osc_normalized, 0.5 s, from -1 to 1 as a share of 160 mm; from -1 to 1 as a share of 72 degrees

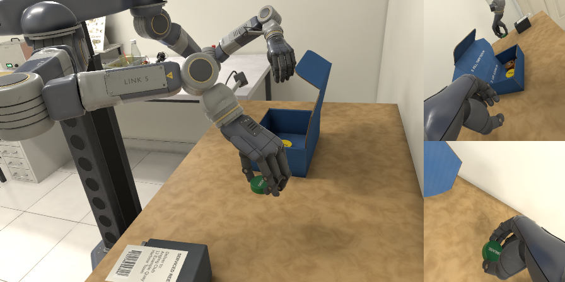R 585 -287 872, 1 0 -100, 98 -21 1, 38, tips 15 18 124, 21 69 126, 4 73 126, -13 65 121, -28 90 109. L 496 258 896, 11 -24 -97, -42 87 -26, 23, tips 15 -28 124, 21 -66 126, 4 -66 126, -12 -66 121, -28 -68 109. Base. Camera 729 -799 1246, -38 80 -46, 92 37 -12

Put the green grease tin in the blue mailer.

[-0.276, 0.773, 0.077, 0.002, -0.004, 0.192, 0.52, -0.007, -0.037, 0.007, 0.004, 0.017, 0.003, -0.002, 0.010, -0.003, 0.000, 0.000, 0.000, 0.000, 0.000, 0.000, 0.000, 0.000, 0.000, 0.000, 0.000, 0.000, 0.52, 0.000, 0.000, 0.000, 0.000, 0.000, 0.000, 0.000, 0.000, 0.000, 0.000, 0.000, 0.000, 0.000, 0.000, 0.000, 0.000, 0.000, 0.000]
